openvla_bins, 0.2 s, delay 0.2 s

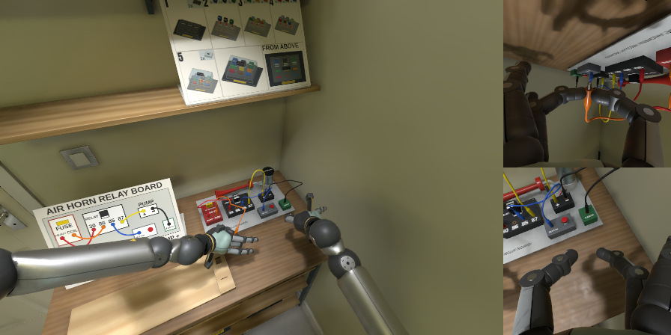R 173 181 768, -8 3 100, 100 -3 8, 24, tips 0 -21 145, 23 101 131, 0 20 147, -23 102 129. L -58 248 763, 51 9 86, -79 -36 50, 4, tips 0 14 128, 23 -78 145, 0 -8 130, -23 -78 145. Base. Camera 791, 0 -77 -64

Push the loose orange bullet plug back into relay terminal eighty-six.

95 135 111 133 104 132 49 128 128 128 128 128 128 128 128 128 128 128 128 121 125 123 144 145 137 0 128 128 128 128 128 128 128 127 128 128 128 128 128 128 128
